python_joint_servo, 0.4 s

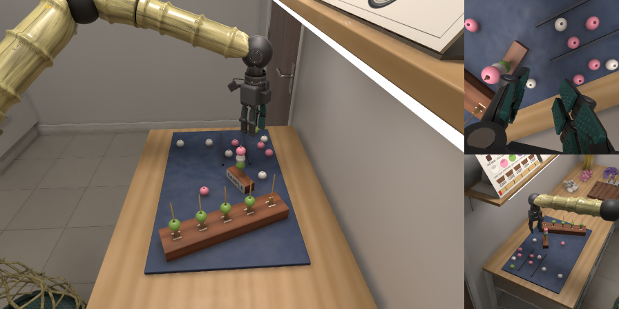R joints 121 6 -71 86 56 -73 30, 614 -763 196, -1 0 -100, 93 -36 -1, 44. Torso joints 610. Base. Camera -141 -918 647, 77 23 -59, 29 -96 0
arm.servo_j([2.111, 0.100, -1.235, 1.509, 0.974, -1.267, 0.518])
arm.gripper.move(0.044)
torso.move(0.610)
base.move(0.000, 0.000, 0.000)

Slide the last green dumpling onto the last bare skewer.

arm.servo_j([2.036, 0.114, -1.153, 1.330, 0.984, -1.272, 0.512])
arm.gripper.move(0.050)
